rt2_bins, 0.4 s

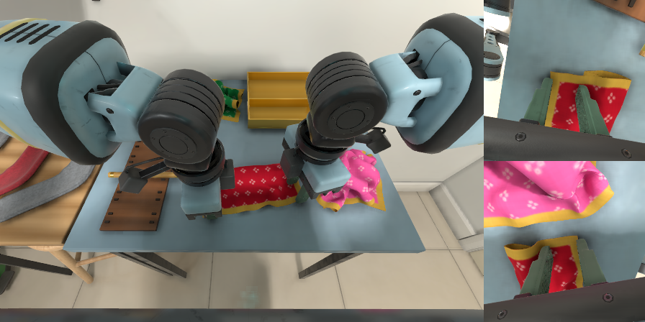R 428 -107 19, -1 1 -100, -96 -28 1, 31. L 396 56 19, 0 0 -100, 99 10 0, 31. Base. Head 0 54. Camera 244 0 366, 58 0 -81, 0 -100 0

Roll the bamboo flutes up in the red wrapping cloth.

0 128 128 126 128 128 128 182 128 128 126 128 128 128 184 128 128 128 128 128
